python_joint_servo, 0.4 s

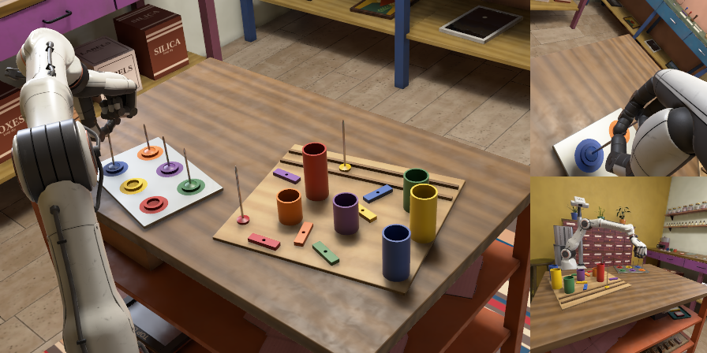R joints -52 28 72 -47 64 35, 564 515 95, 2 -1 -100, 98 19 2, 0, tips 24 56 154, 27 76 156, 9 64 89, -15 62 79, -32 59 72. Torso joints 351. Base. Camera -312 -599 902, 64 51 -57, 57 -82 -10
arm.servo_j([-0.901, 0.481, 1.252, -0.829, 1.123, 0.604])
arm.gripper.move(0.000)
arm.move_thumb(0.024, 0.056, 0.154)
arm.move_index(0.027, 0.076, 0.156)
arm.move_middle(0.009, 0.064, 0.089)
arm.move_ring(-0.015, 0.062, 0.079)
arm.move_little(-0.032, 0.059, 0.072)
torso.move(0.351)
base.move(0.000, 0.000, 0.000)

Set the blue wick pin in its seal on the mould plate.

arm.servo_j([-0.946, 0.400, 1.422, -0.973, 0.993, 0.834])
arm.move_thumb(0.026, 0.066, 0.150)
arm.move_index(0.028, 0.067, 0.151)
arm.move_middle(0.009, 0.065, 0.089)
arm.move_little(-0.031, 0.059, 0.072)
